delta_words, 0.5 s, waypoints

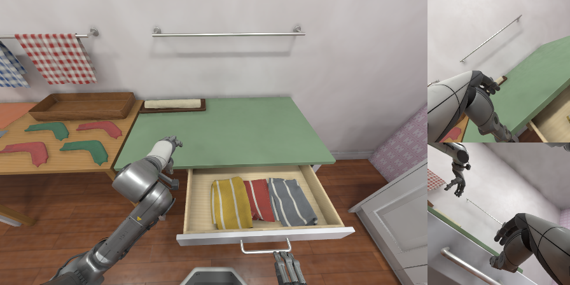R 208 641 86, -3 44 90, -2 -90 44, 34, tips 14 26 134, 25 76 135, 6 76 135, -11 76 131. L -146 478 383, 6 90 42, -13 43 -89, 91, tips 10 3 134, 25 -105 136, 7 -104 135, -11 -105 131. Base. Head 0 46. Camera 1429, 0 72 70, 100 0 0

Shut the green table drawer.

R left 7 down 54 away 1 tipaway 4 close 1t500500500i500500500m500500500r500500500 L left 26 up 1 near 7 tipaway 2 ccw 8 tipright 1 open 5t500502500i500499500m500497500r500498500 B500500500
